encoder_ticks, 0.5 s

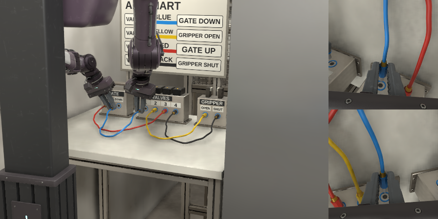R joints 24 -8 -18 56 -3 -61 30, 611 -33 60, 32 13 -94, 11 98 17, 13. L joints 26 -7 10 52 -27 -58 16, 627 95 59, 30 -39 -87, 9 92 -38, 13. Torso joints 945. Base. Camera -1032 -573 478, 94 25 -24, 26 -97 1
2319,1961,1847,2688,2018,1358,2387,13,2344,1967,2164,2637,1737,1391,2230,13,945,0,0,2048

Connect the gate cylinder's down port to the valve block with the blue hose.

2377,1951,1867,2604,2010,1385,2382,0,2422,1976,2160,2522,1766,1427,2210,0,946,0,0,2048
